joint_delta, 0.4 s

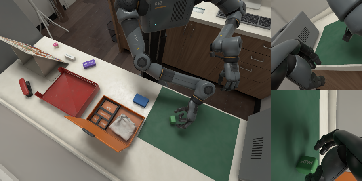R joints 50 6 -65 62 -2 -103 55, 605 -58 57, -12 -68 -73, 99 -17 0, 62, tips 17 7 124, 27 86 125, 6 86 125, -13 40 67. L joints -3 60 -26 134 14 -60 53, 498 227 128, 18 -2 -98, -98 9 -18, 27, tips 17 -25 123, 25 -68 124, 6 -69 125, -15 -69 121. Torso joints 797. Base. Camera 747 -298 800, -45 5 -89, 22 97 -5

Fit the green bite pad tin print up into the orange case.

R479517495503492522508492t500503500i500496500m500497500r500500500 L499500501500501501500501t500500500i500500500m500501500r500501500
